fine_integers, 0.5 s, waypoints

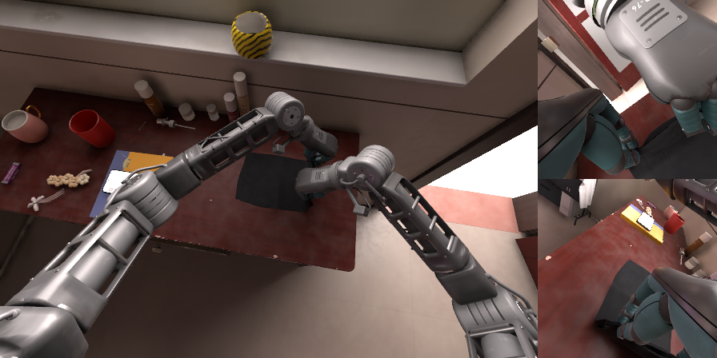R 425 -66 822, 0 -6 -100, 3 100 -6, 0, tips 14 37 125, 22 51 126, 4 51 126, -12 47 122. L 532 -84 823, 0 -6 -100, 4 100 -6, 0, tips 15 -30 124, 21 -44 124, 5 -45 124, -13 -47 121. Camera 215 9 1450, 36 6 -93, 17 -99 0
42490,-6576,82166,494,31382,-1003,0,1403,3691,12519,2162,5131,12597,351,5052,12592,-1236,4682,12202,53248,-8395,82300,-665,-31374,1012,0,1542,-3003,12412,2104,-4446,12356,467,-4459,12433,-1250,-4685,12118

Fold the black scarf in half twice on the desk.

42591,715,85884,483,31319,-2928,51,1619,5373,11989,2055,4100,12245,411,4599,12371,-1236,4676,12202,53282,-1092,86083,-638,-31229,2885,0,1575,-4283,12086,2016,-3957,12112,445,-4317,12347,-1247,-4748,12205
